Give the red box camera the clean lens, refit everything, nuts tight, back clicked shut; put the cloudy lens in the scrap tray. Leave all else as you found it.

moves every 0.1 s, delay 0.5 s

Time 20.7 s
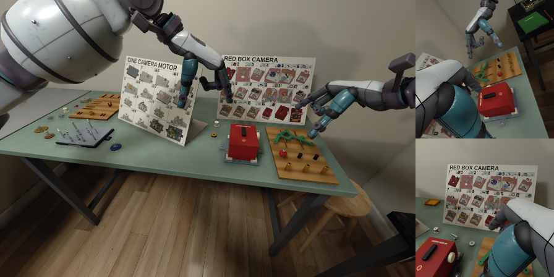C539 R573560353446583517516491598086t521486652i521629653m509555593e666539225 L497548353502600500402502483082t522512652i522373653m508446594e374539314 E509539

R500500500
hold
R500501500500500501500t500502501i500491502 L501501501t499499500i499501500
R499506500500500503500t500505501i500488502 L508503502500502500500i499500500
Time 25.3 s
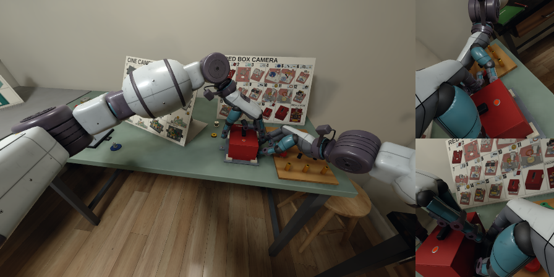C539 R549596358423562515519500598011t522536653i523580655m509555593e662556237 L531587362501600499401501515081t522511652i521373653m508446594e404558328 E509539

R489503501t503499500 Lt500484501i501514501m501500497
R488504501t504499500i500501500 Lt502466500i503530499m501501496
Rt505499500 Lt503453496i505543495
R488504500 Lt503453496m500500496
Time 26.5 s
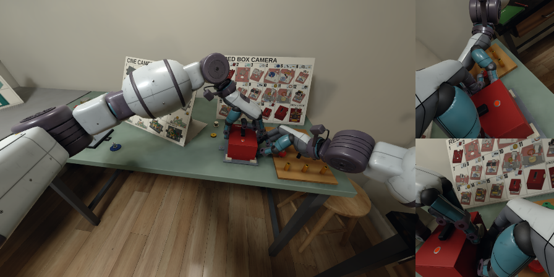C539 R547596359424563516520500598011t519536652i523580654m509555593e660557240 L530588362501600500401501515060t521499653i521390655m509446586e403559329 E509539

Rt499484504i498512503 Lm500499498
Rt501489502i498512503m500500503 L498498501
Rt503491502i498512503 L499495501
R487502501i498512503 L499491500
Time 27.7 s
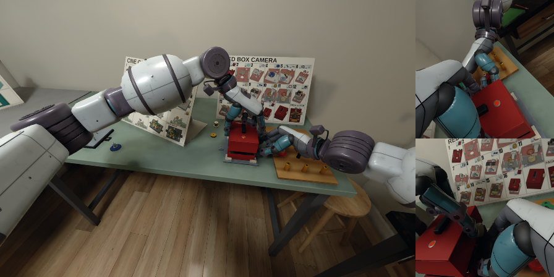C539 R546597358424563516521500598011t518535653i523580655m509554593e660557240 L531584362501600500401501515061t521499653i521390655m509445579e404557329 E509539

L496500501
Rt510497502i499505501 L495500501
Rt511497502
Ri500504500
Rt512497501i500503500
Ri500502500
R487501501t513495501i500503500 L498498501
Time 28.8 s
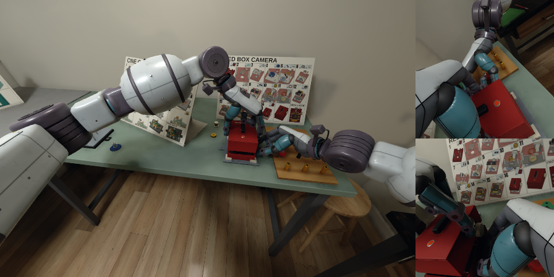C539 R546597358424563515520500598014t519535653i522585655m509554593e660556240 L530584362501600499401501515061t521499653i521390655m509445579e403557329 E509539

R511492496i500497500 L483474495
R518488496500500500500t501499500i500496499 L465484490
R518486497501499497500t492502499 L454494488
R512486498502497493500t491511498i502490498m500500498 L451499487e457502480
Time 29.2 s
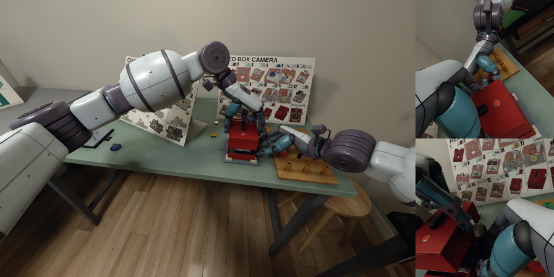C539 R547596358424563515519500598016t520534653i523587655m509554593e661556239 L530580362501600499401501515061t522499653i521390655m509445579e404555329 E509539

R506486500504494490500t493501499i500499500m500501500 L451501487e455499477
R502484501505492487500t496503500i500499500 L451501487
R500483500506492485500t499509498i501492498m500500499e500486506 L451501488
R499484500507493485500t499498501i500501501m499500500 L450502490
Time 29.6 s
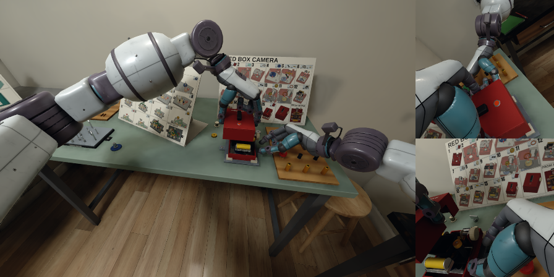C539 R553593357423562515519500598020t532529654i523584655m509554593e663553234 L522569360501600500401501515061t521499653i521390655m509445579e398550327 E509539

R500484500507493485500t500500501i500502501 L449503494
R500484500507493485500m500500501 L449504498e465499470
R500484500508493486500 L450505501e467497470
R499485499508494487500 L450506504e472498472
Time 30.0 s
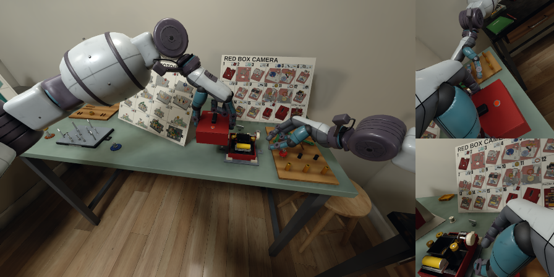C539 R557587357432572513511492599013t522534653i523580654m509555593e664548234 L501569354502600500401501515061t521499653i521390655m509445579e379551317 E509539

R499488499507496490500 L450509507e475500473
R500491500506497493500 L451509510e477499474
R500496499503498496500 L453512512e481499477
L454513514
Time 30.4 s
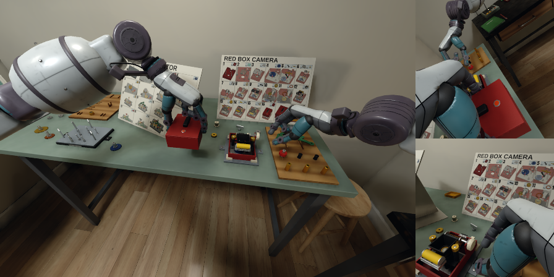C539 R557581357448584515497480598012t521536653i524580655m508555593e663544236 L480570351502600500401502515061t521499653i521390655m509445579e363551304 E509539

L455515515
L457517516
L466525513
L479533508
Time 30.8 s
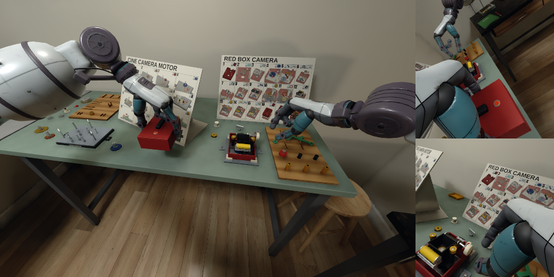C539 R558575357461589522486471595011t521536654i524581655m509554593e663541237 L458574354502600500401502515061t521499653i521390655m509445579e351551292 E509539

L491532504e496504493
L498523501
L501515500
R500500500 L501511499
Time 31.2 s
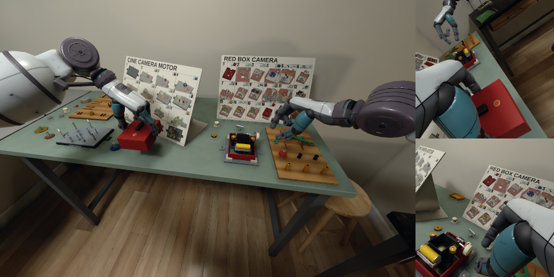C539 R558575356462590522485470594011t521536654i524581655m509554593e663541237 L438581360502600499401502515061t521499653i521390655m509445579e345552284 E509539

L500505500t503454495m500499500
hold
L500502500
hold
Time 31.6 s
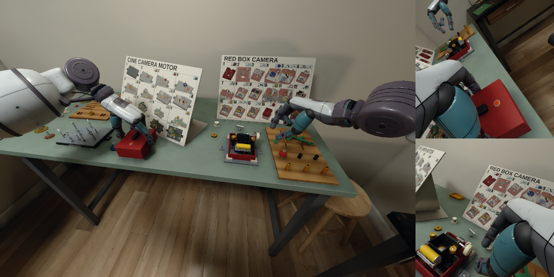C539 R558575356462590522485470594011t521536654i524581655m509554593e663541237 L432593362502600499401502515061t521499653i521390655m509445579e344554281 E509539

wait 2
R493501502 Lt502474500i502525499
R485501504 L500501500t500498500i500502500
R478502506 Lt500501500i500499500
R476502507 L500500500
R478502505 L500499500i500500501
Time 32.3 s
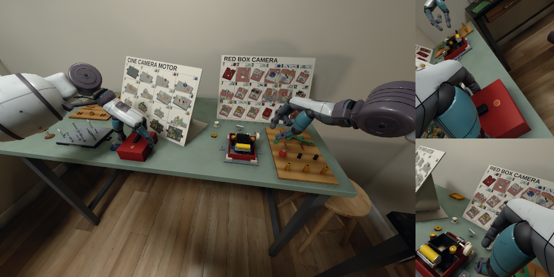C539 R558575357462590522485470594011t521536654i524581655m509554593e663541237 L432596362501600500401501515061t522498653i521389655m509444579e343555281 E509539

R484501504 L500498500t500500501
R492500502 Lt500504500i500497500
L500497500t500508500i500491500m500501506
L500489500t500510499i501487498m500502509
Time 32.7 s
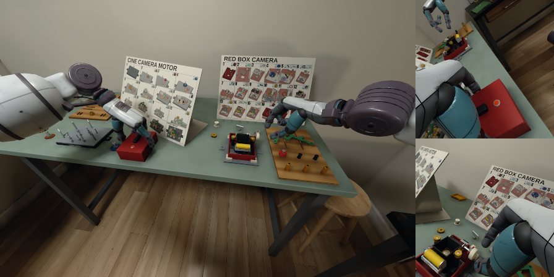C539 R552576358462590522485471594011t521536654i524581655m509554593e661542242 L432596362501600499401501515064t521500653i521387654m509444579e343555281 E509539

L501479499t500498500i501500500m500501513
L503472497t500491500i500511500
L507468496500499500500t500488500
L515468494499496499500t500491499e502490505
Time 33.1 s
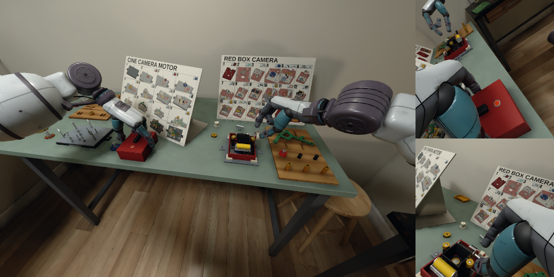C539 R545576360462590522485471594011t521536654i524581655m509554593e659544249 L432595362501600499401501515066t521502654i521386655m509444579e344555281 E509539

L524472492498492499500t500491500i500503499
L529483493496488498500t500490500i500507500
L531493494496485496500t500489500i500510500
L532498495496483495500t500489500i500511500
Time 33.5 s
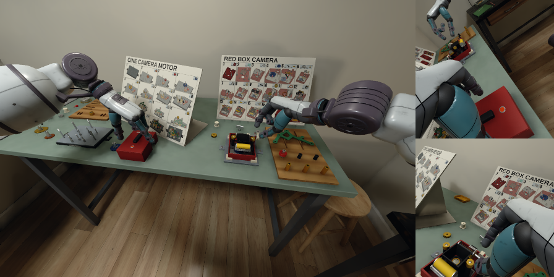C539 R545576360462590522485470594011t521536654i524581655m509554593e659544249 L433587362501600500401501515069t521504654i522384657m509446591e344553281 E509539

L532498495496483495500t500490500i500511500
L533498495496484495500t500491500i501511500e500499501
Re500496500 L533498495497484494500t500491500i501511500
L534498496497483494500t500491500i501511500
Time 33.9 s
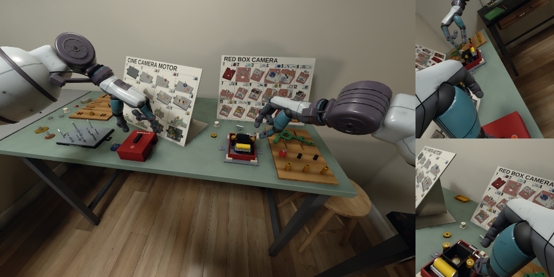C539 R545576360462590522485470594011t521536654i524581655m509554593e658544249 L442576359503600497400503503054t521492653i521391655m509445593e345550284 E509539

L534500498497483493500t500491500i501511500
L536502500498483493500t500490500i501506500
L538502502499483494500t500499500i500502500
L540503504499483493500t501492498i502511498m500500499
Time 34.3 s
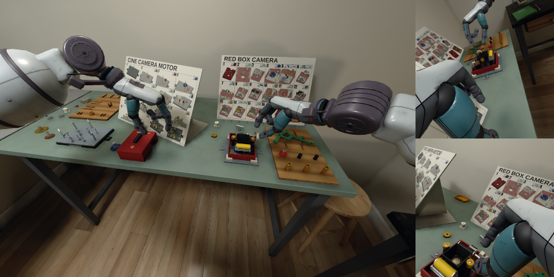C539 R545576360462590522485470594011t521536654i524581655m509554593e659544249 L457575357510599492403508478034t521480653i521405655m509445593e346550285 E509539

L541504506499483493500t500500499i500502500m499500500
L541505507500483493500t500499500i500501500e516507518
L542505508501483493500t501488498i502510497m500500498e518507520
L543505507501484493500t500502501i500498500m500500501
